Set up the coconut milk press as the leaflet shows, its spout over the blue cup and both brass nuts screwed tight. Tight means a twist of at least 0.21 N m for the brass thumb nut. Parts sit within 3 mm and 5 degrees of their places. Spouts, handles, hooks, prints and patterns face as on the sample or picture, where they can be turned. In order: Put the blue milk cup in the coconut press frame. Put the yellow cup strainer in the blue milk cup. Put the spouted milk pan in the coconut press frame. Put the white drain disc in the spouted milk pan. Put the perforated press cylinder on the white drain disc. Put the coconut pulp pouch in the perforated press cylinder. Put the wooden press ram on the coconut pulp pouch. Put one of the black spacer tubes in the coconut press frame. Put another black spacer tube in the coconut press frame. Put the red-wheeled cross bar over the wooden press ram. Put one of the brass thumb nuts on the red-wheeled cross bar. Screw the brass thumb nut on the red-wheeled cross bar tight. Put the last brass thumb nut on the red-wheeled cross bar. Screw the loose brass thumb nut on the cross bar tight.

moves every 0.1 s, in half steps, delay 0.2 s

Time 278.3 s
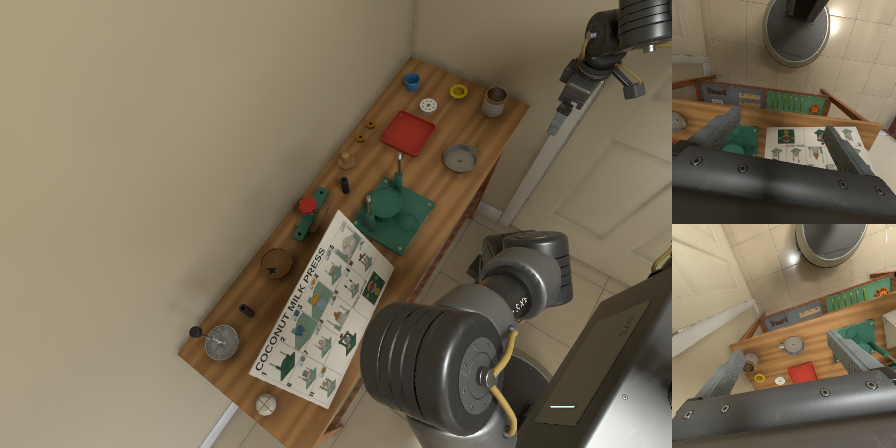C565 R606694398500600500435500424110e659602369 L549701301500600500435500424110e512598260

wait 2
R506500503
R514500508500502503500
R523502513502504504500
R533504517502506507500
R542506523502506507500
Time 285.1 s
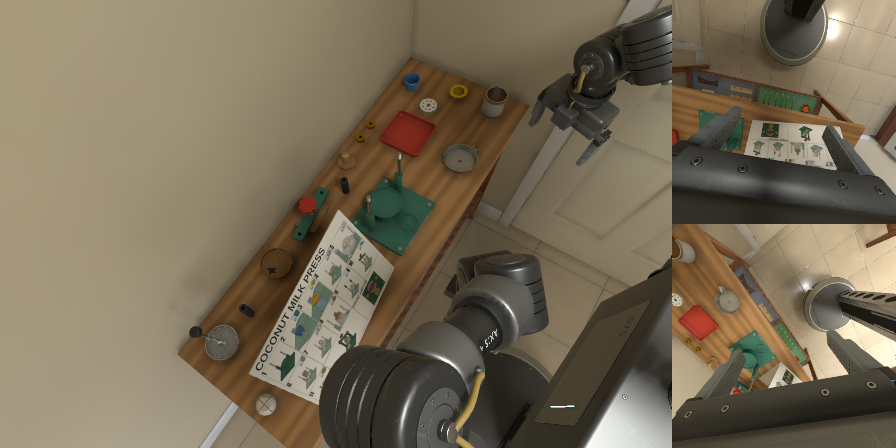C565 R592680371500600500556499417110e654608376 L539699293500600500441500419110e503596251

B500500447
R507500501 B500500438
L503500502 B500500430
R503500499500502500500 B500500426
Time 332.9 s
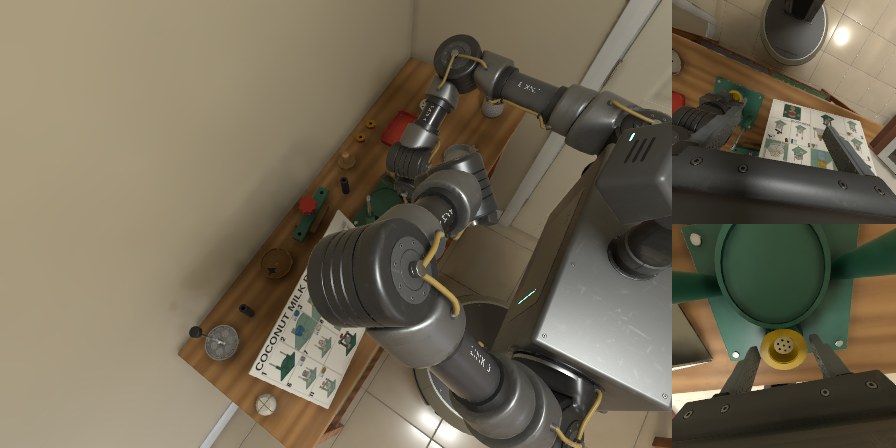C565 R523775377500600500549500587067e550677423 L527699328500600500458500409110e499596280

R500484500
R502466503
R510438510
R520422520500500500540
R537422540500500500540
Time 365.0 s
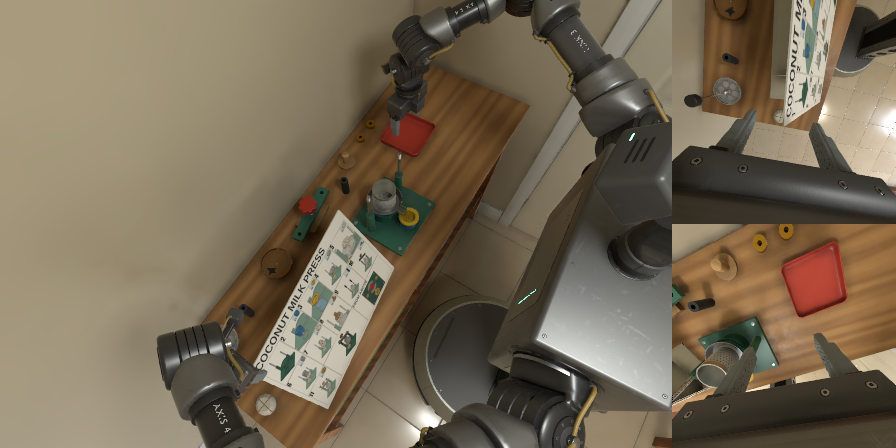C565 R523737432500600500568500573078e579643441 L427715269508599511585499448072e467632221

L441580451503458500500e481576484
L469594461503460500500
L496604471503460500500
L520610480504468502500e505578446
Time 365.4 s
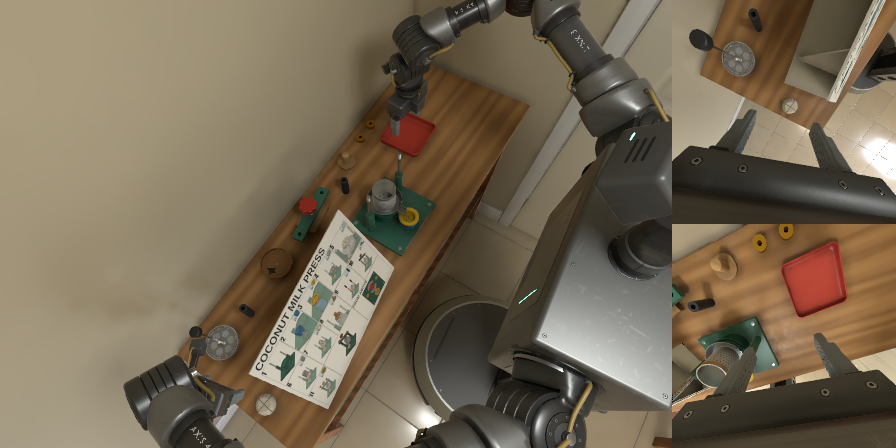C565 R523737432500600500568500573078e579643441 L414729259505599515596499473072e463646218

L532610486502478503500e507576450
L536612488501488502500
L534610492
L528604494
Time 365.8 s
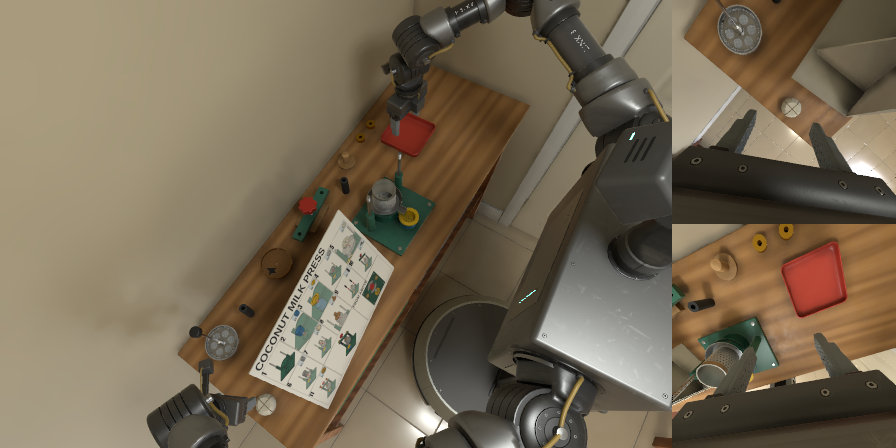C565 R523737432500600500568500573078e579643441 L418751254501599517600500493072e464660210

L521588495
L512562496
L506538498
L503518500
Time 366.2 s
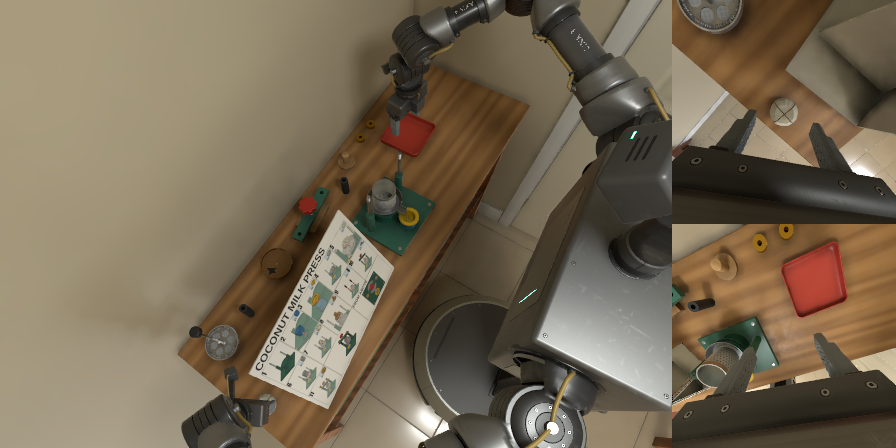C565 R523737432500600500568500573078e579643441 L423770253502599517600499494072e464670209

L500506500
hold
hold
L500510500
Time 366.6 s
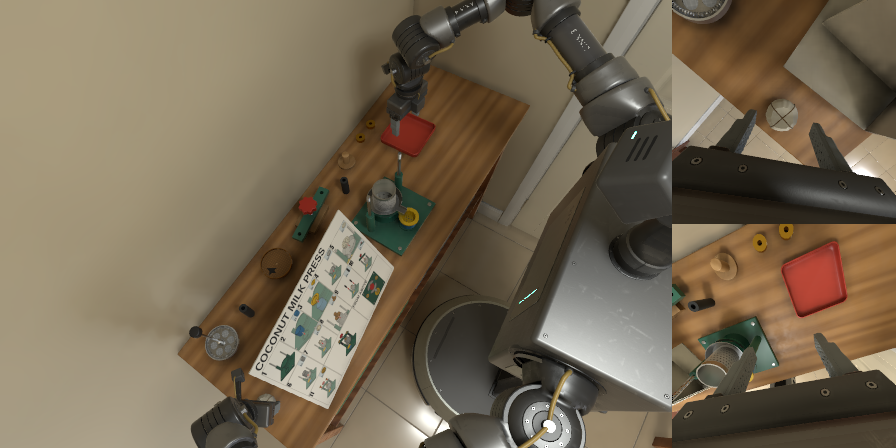C565 R523737432500600500568500573078e579643441 L423774253501599517600500494072e464671210

L500522500
L500532500
L498536501
L498530501
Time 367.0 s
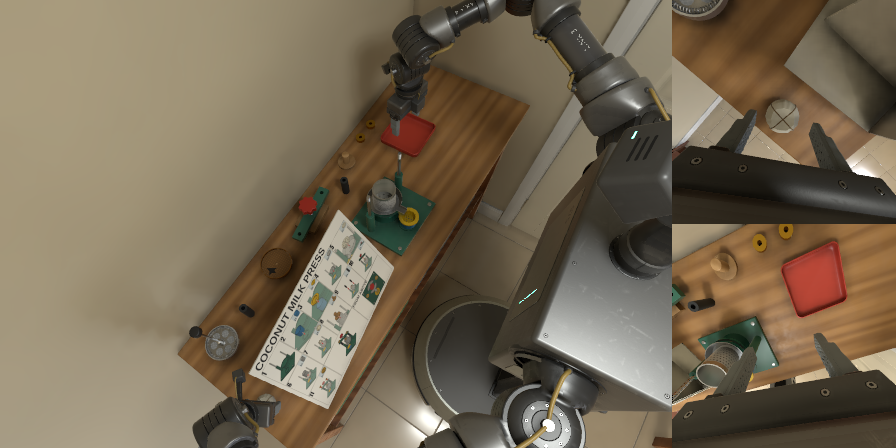C565 R523737432500600500568500573078e579643441 L423776253501599517600500494072e464673210

L500520500
L500510500
hold
L500502500
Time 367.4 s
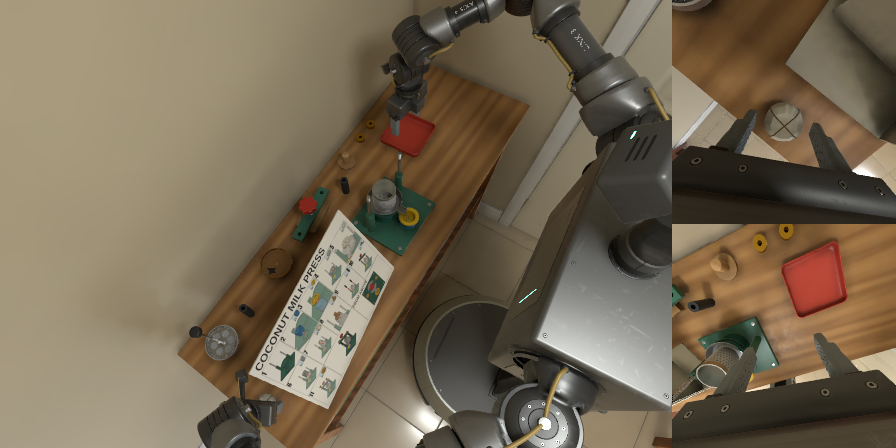C565 R523737432500600500568500573078e579643441 L423782253501599517600500494072e464676213

hold
L500500500500500500477
L501500502
hold
hold
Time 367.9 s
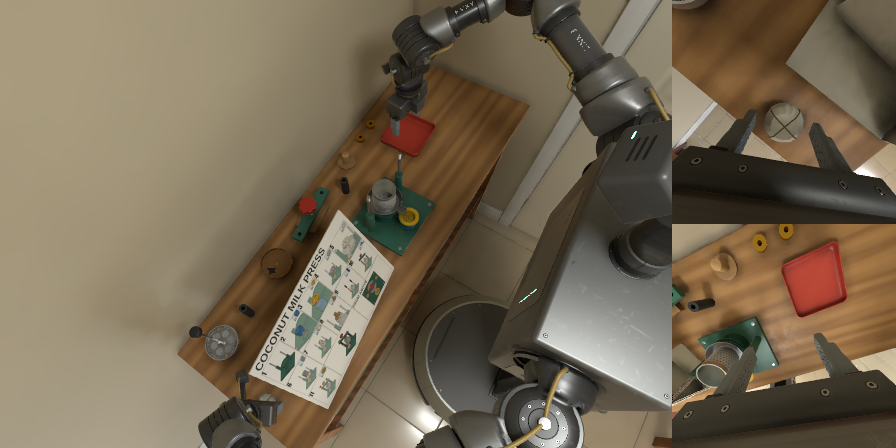C565 R523737432500600500568500573078e579643441 L423782253501599517600500494072e464677213

hold
hold
hold
hold
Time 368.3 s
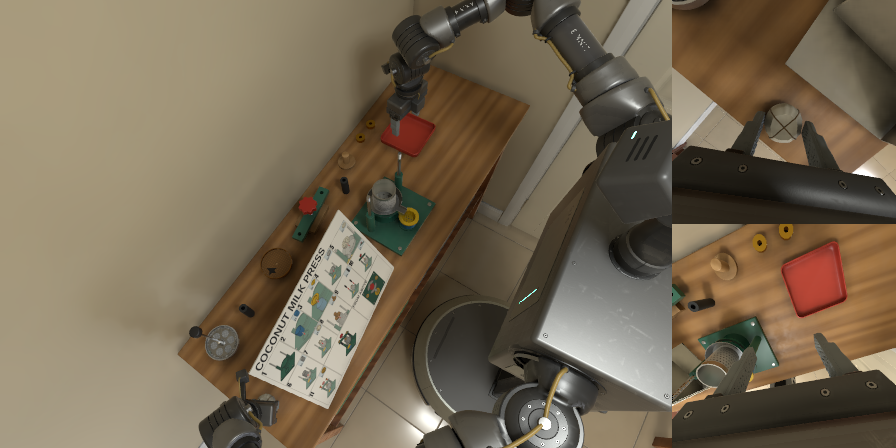C565 R523737432500600500568500573078e579643441 L423782253501599517600500494051e464677213

L500480500
L497458502
L488426507
L479404515
L466388525
L459390533
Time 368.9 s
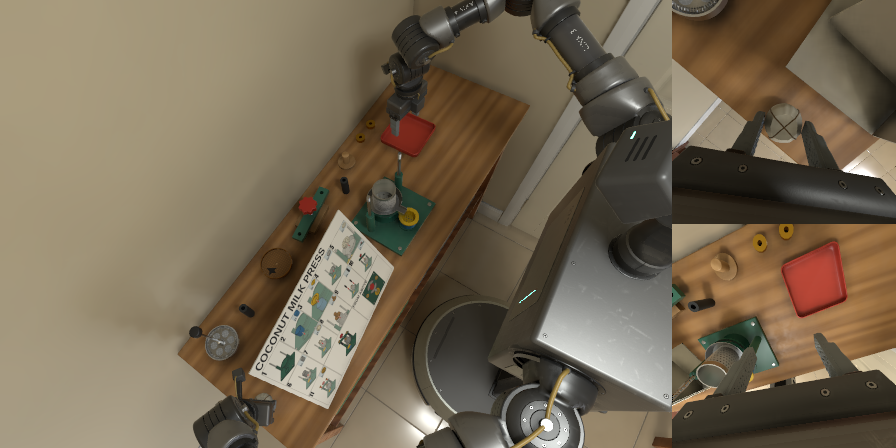C565 R523737432500600500568500573078e579643441 L421773254501599517600500494051e464670211

L453394537
L451398541
L458398551e488442564
L474402562
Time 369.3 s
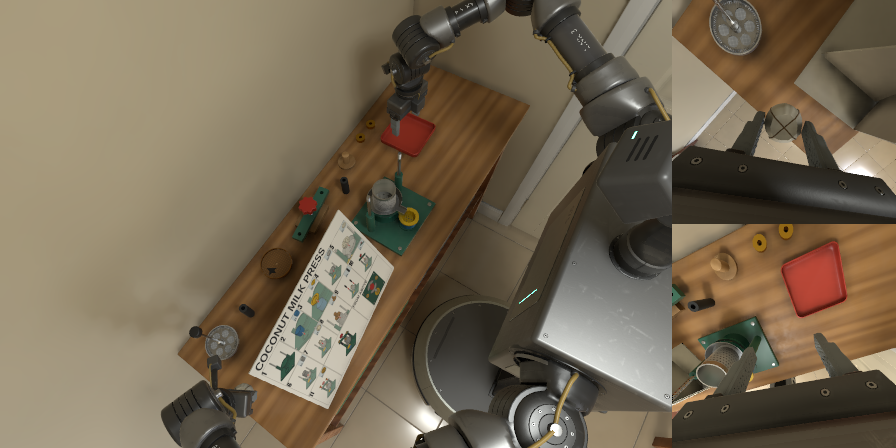C565 R523737432500600500568500573078e579643441 L413751260501598517600500494051e461659219

L498408574
L519418583
L537430590
L550440590
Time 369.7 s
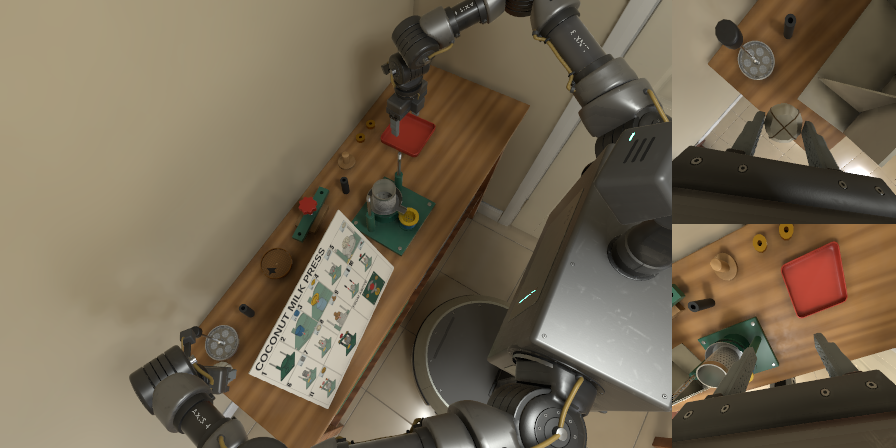C565 R523737432500600500568500573078e579643441 L409732273501599517600500494051e460649230

L558446592
L565452591e507462530
L570456590e509456533
L574460590e509462538
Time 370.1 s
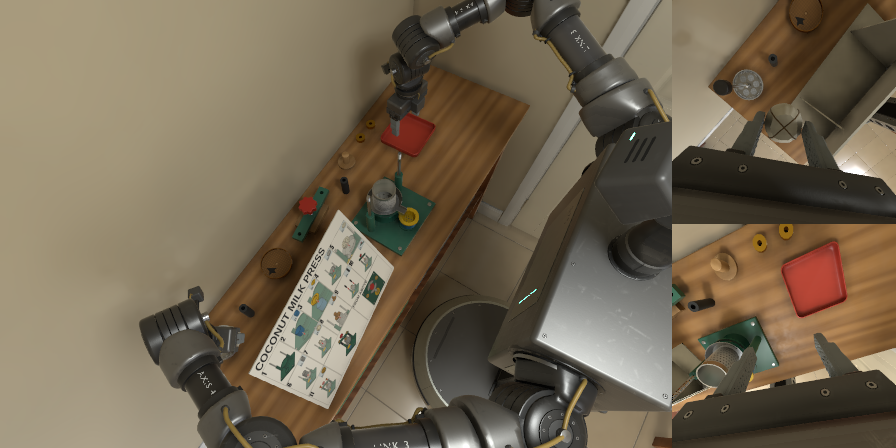C565 R523737432500600500568500573078e579643441 L419721291501599517600500494051e461642236

L577464590e507472542
L577468587e506478545
L577470587e511470552
L580472588e516464558
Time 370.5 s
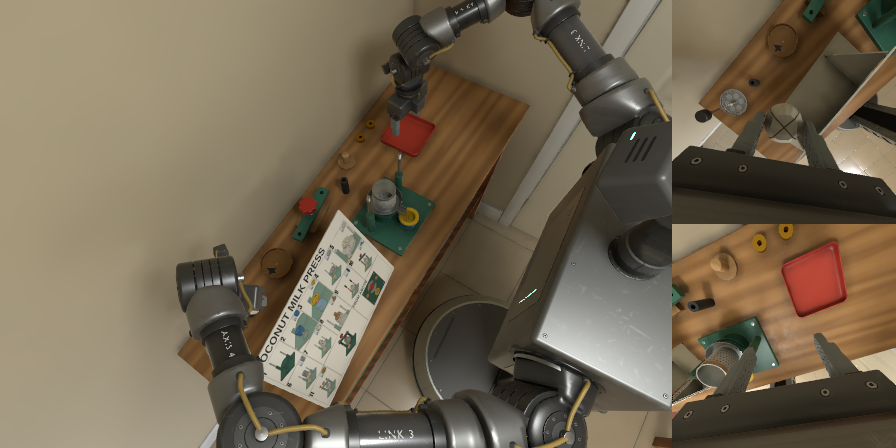C565 R523737432500600500568500573078e579643441 L434713308501599517600500494051e462636244

L582472586e518466561
L584474587
L584476587
L585480584
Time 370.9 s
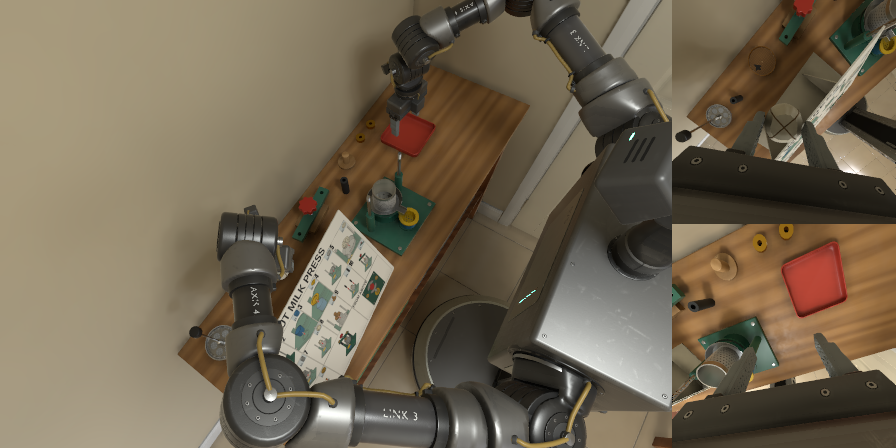C565 R523737432500600500568500573078e579643441 L449708326501599517600500494051e466629257

L585482584
L586484583
L591490582
L593496578
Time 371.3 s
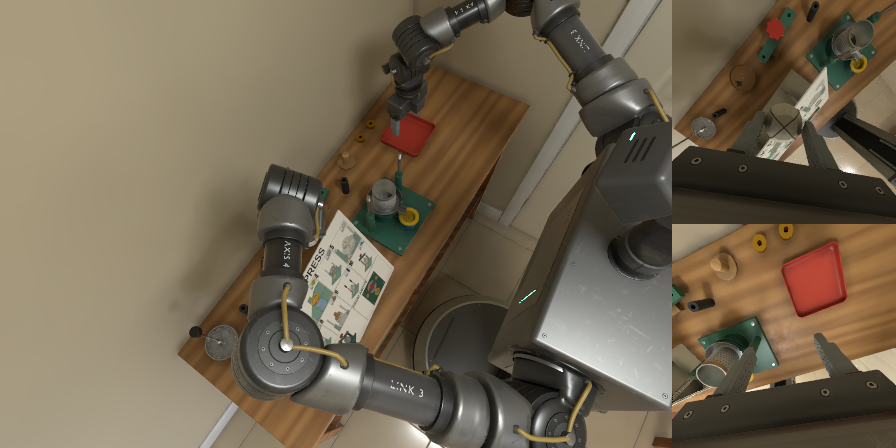C565 R523737432500600500568500573078e579643441 L466704342501599517600500494051e470627272

L595506574
L596516569
L596534559e534512572
L596546549
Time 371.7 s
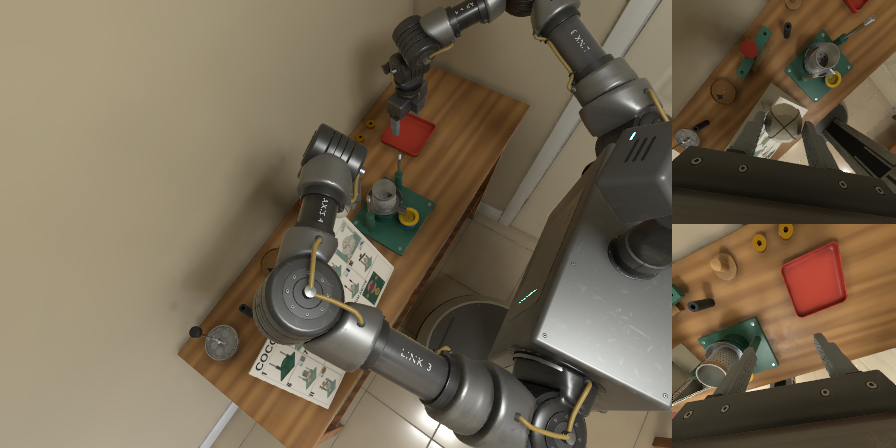C565 R523737432500600500568500573078e579643441 L484704358501599517600500494051e477627287

L585552537
L574548530
L550538520
L528526511
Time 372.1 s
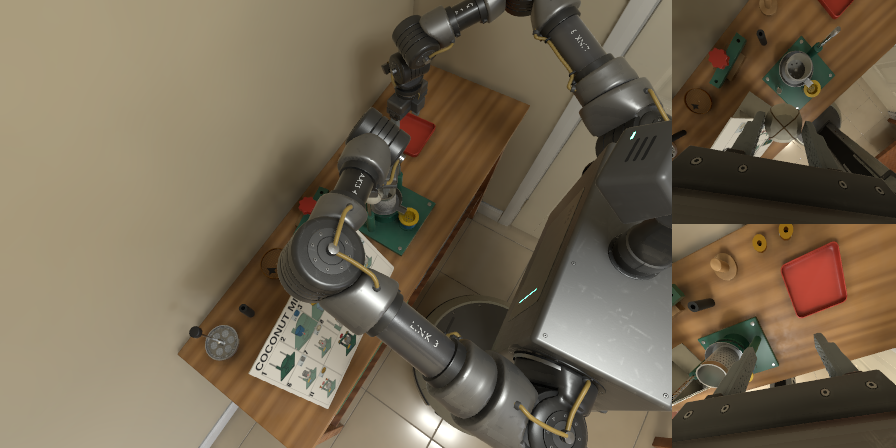C565 R523737432500600500568500573078e579643441 L502713367501599517600500494051e482632300

L511514504
hold
hold
hold
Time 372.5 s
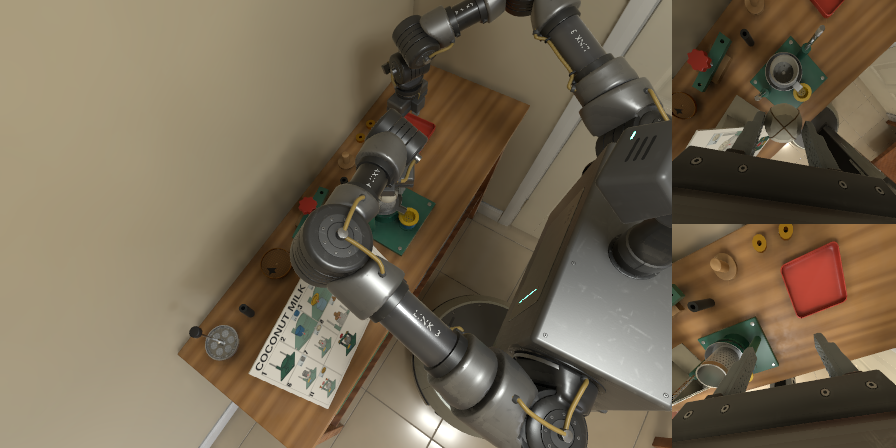C565 R523737432500600500568500573078e579643441 L508717370501599517600500494051e484634303

hold
B504500496
B515500487
B526500478
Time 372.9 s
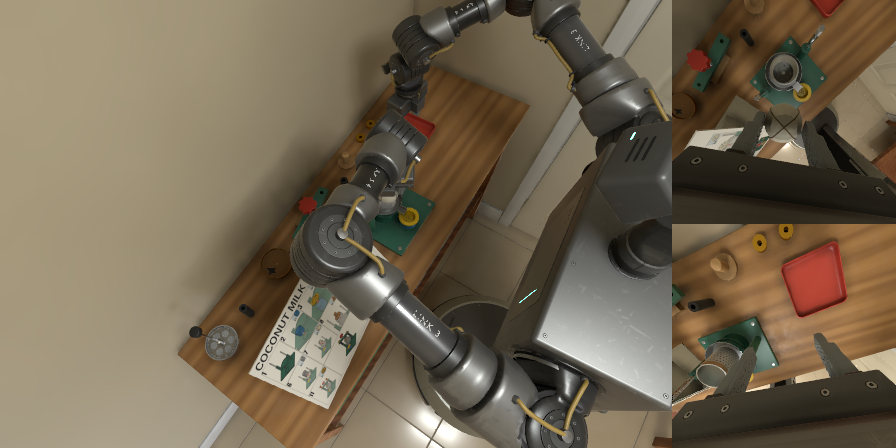C565 R523737432500600500568500573078e579643441 L508717370501599517600500494051e484634303

B529499476
B520500483
hold
hold
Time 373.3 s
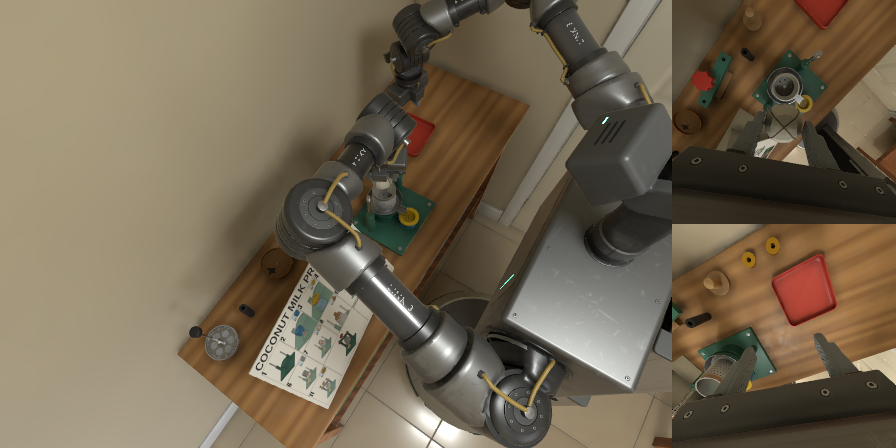C565 R523738444500600499573500569078e580643447 L503718382503599517599499487051e476634316

hold
L513492484
hold
hold
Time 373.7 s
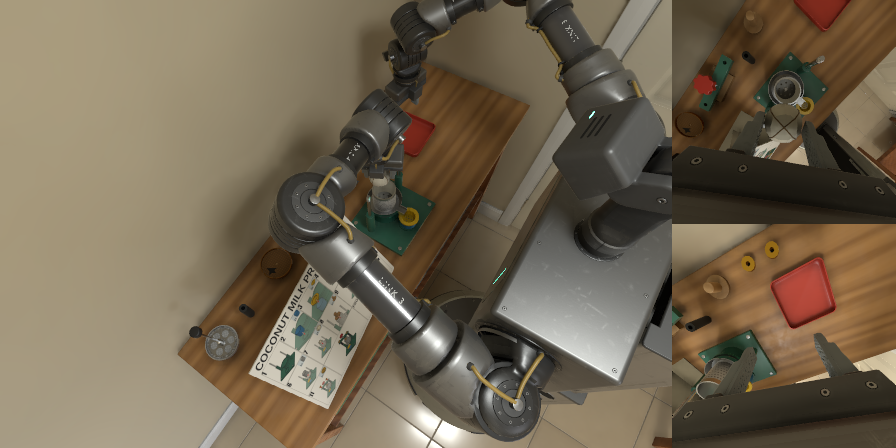C565 R524736441499600500572500569078e580643447 L505716379502598517599500487051e476634316

hold
hold
hold
hold
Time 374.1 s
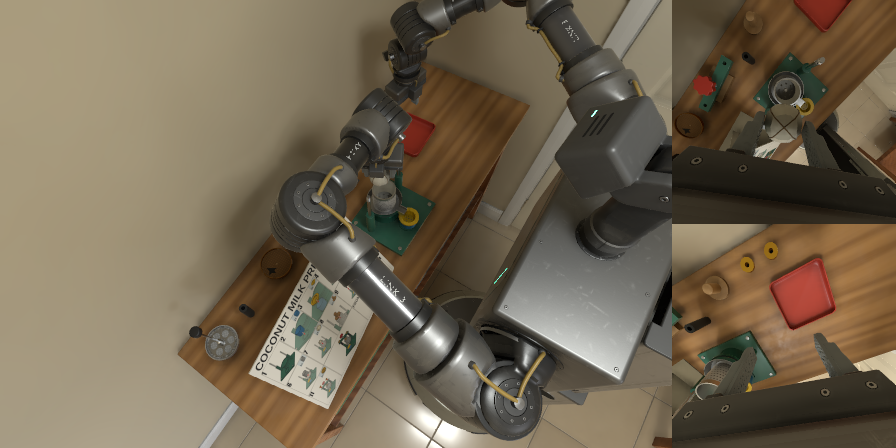C565 R523738444500600499573500569078e580643447 L503718382503599517599499487051e475634316

hold
L501518510
L502540521
L509568532
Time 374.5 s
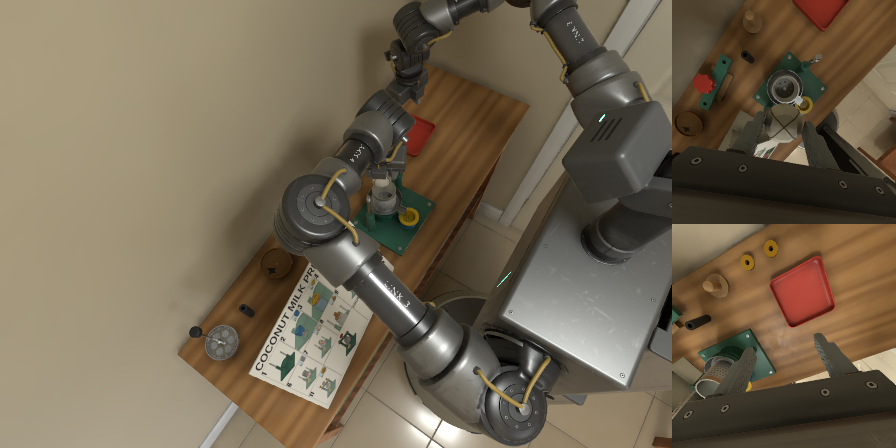C565 R524737442500600500572500569078e580643447 L504718381502598517599500487051e476635316

L515586540
L514594535
L508586525
L503564513
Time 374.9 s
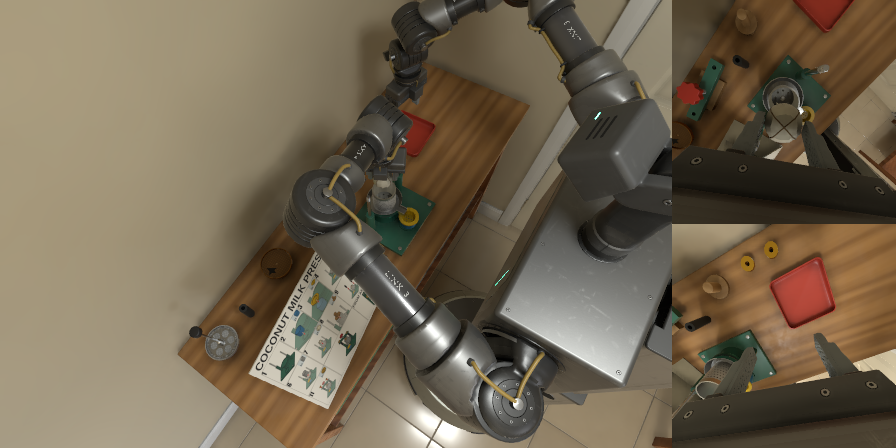C565 R524737443500600500572500569078e580643447 L506734388502599516599500487051e479646324

L501540504
L500518500
hold
hold
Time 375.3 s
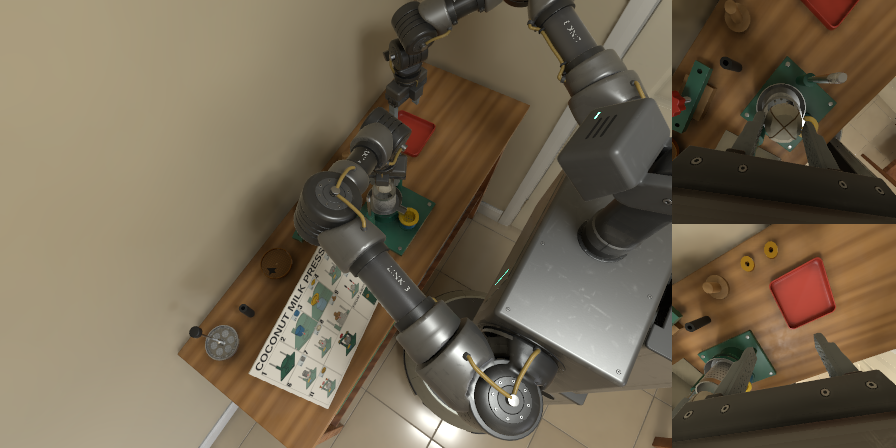C565 R523737443500600500572500569078e580643447 L506743390503599517599500487051e480652326

L500500500
hold
hold
hold
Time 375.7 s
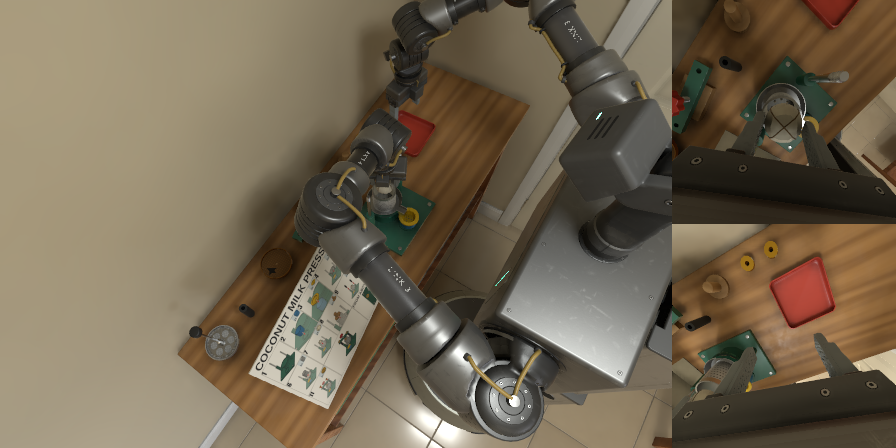C565 R523737443500600500572500569078e580643447 L506743390502599517599500487051e480653326

L502502499
L502508499
L500512500
L499512498
L499510498
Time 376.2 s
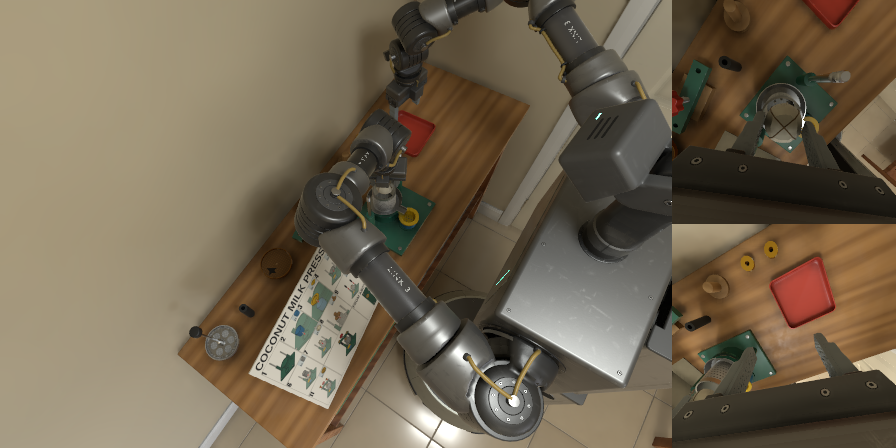C565 R523737443500600500572500569078e580643447 L507744390502599517599500487051e480654327

L500510497
L500510500
L500510500
L500510500
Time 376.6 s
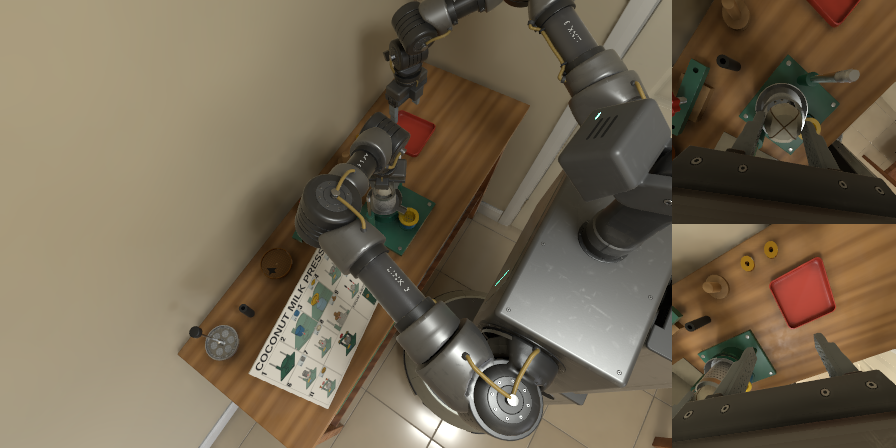C565 R523737443500600500572500569078e580643447 L506746390502599517599500487051e480655327

L502512499
L502512499
L500510500
L500508500
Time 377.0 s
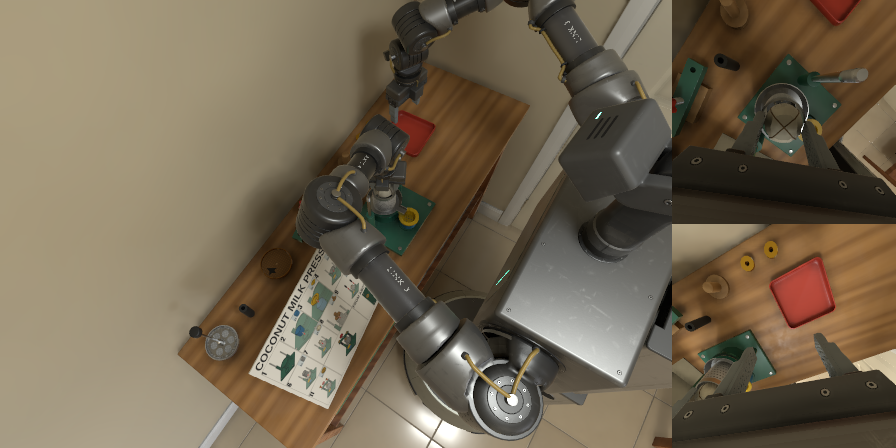C565 R523737443500600500572500569078e580643447 L506749390502599517599500487051e480657327

L500506500501500502506
hold
hold
hold
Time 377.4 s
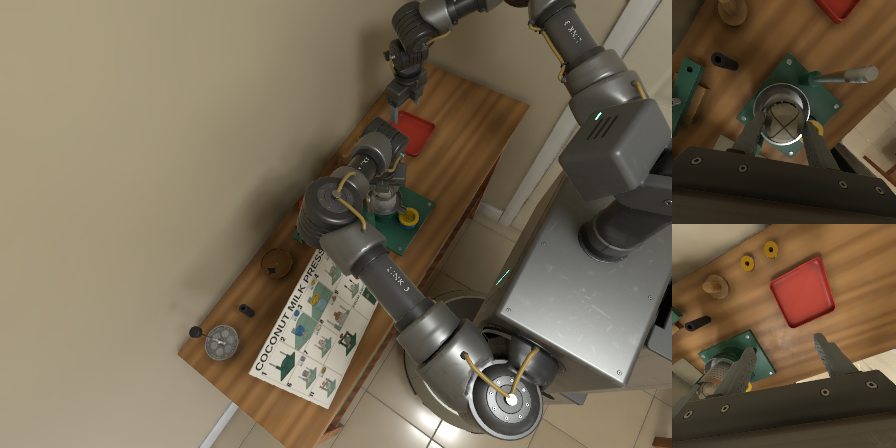C565 R523737443500600500572500569078e580643447 L506751390502598517599500487051e480658327

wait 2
L500500500500500500460
L500500500500500500460
L502500499500500500460
hold
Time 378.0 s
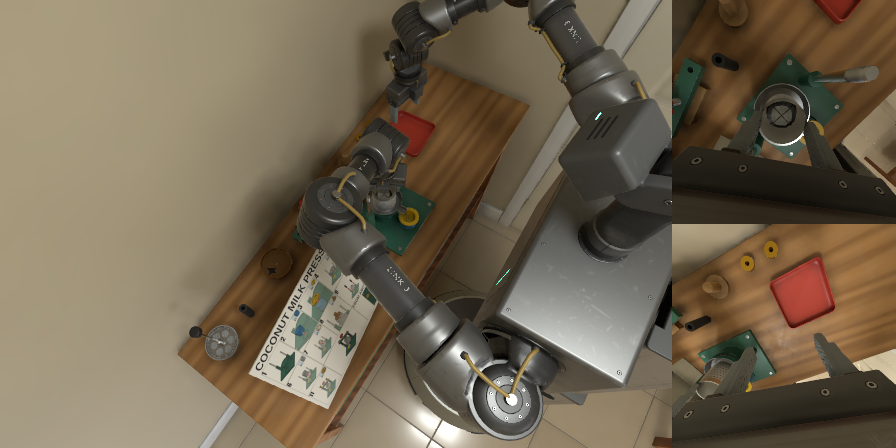C565 R523737443500600500572500569078e580643447 L506751390502598517599501487057e480658327

L500500500500500500465
hold
hold
hold
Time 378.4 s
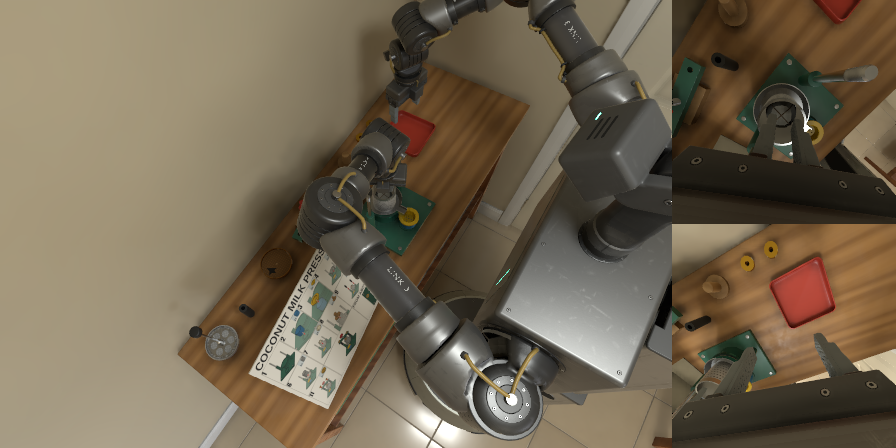C565 R523737443500600500572500569078e580643447 L506751390502598517599501487011e480658327

L499504498
L499514498
L499524498
L500532500
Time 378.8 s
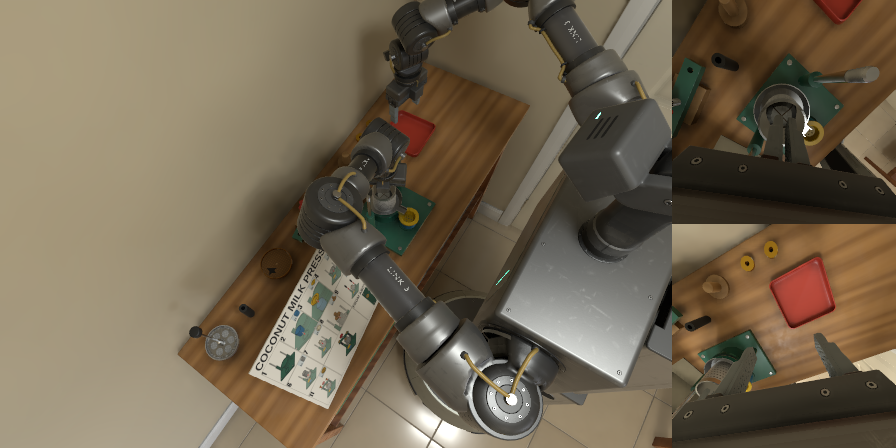C565 R523737443500600500572500569078e580643447 L506751390502598517599500487005e480658327

L500532500
L500526500
L500516500
L500510500
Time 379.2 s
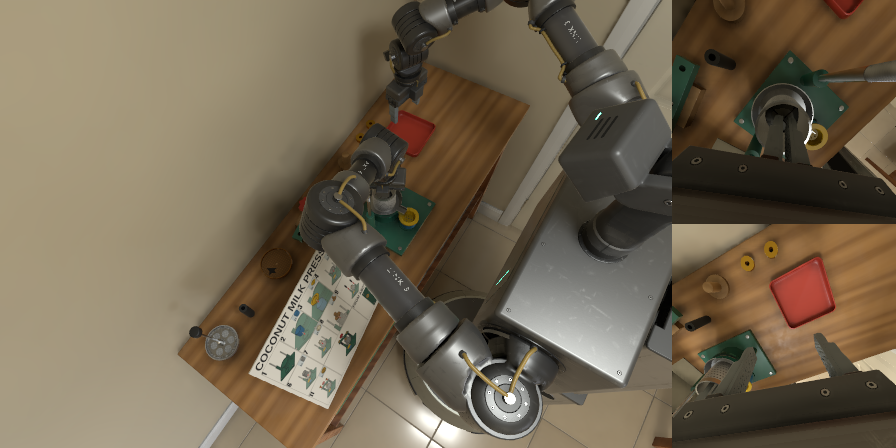C565 R523737443500600500572500569078e580643447 L506757390502598517599500487005e480663328

L502506499
hold
L502502499
L503502497
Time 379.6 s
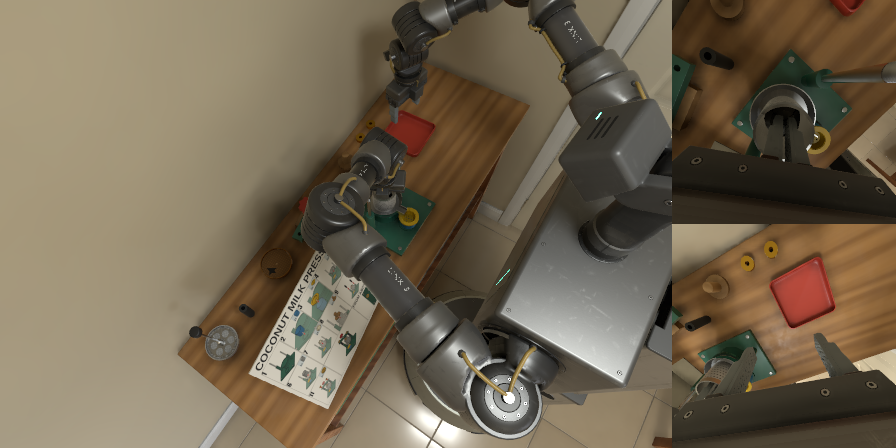C565 R523737443500600500572500569078e580643447 L506759390502598517599501487005e480664328

hold
L503502497
L503494497
L503482497
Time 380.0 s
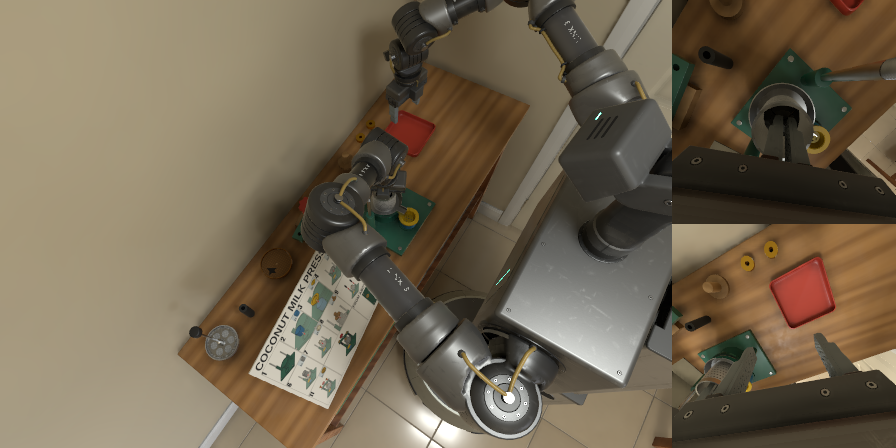C565 R523737443500600500572500569078e580643447 L506759390502598518599501487005e480664328

L500464500
L500450500
L500450500500500500537
L502462499
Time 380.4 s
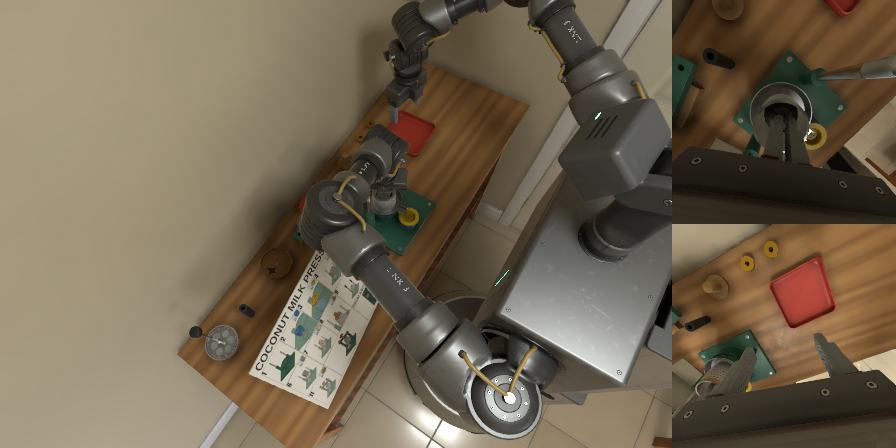C565 R523737443500600500572500569078e580643447 L507754389502598517599500487005e480662328

L500478500
hold
hold
hold
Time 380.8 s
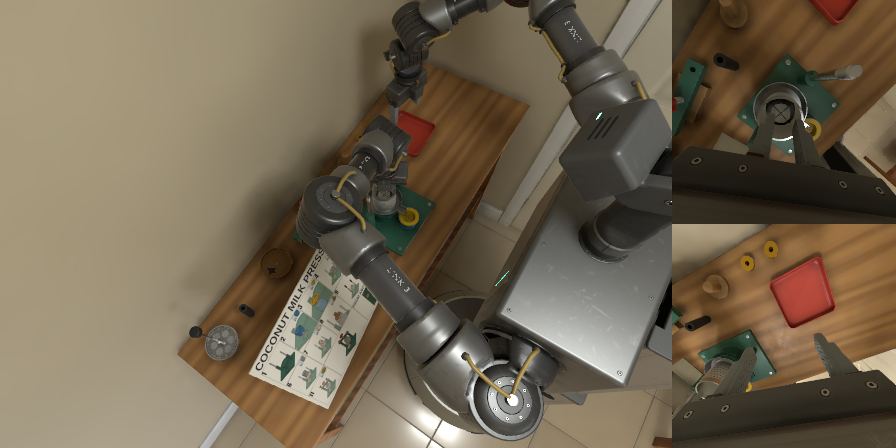C565 R523737443500600500572500569078e580643447 L507748389502598517599501487040e480656327

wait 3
R484508500503504503466 L496482498
R465516499505508503500 L487462498499500498500
R437530493509514508500 L457442492
R413540490515520511500 L428440483497500500500
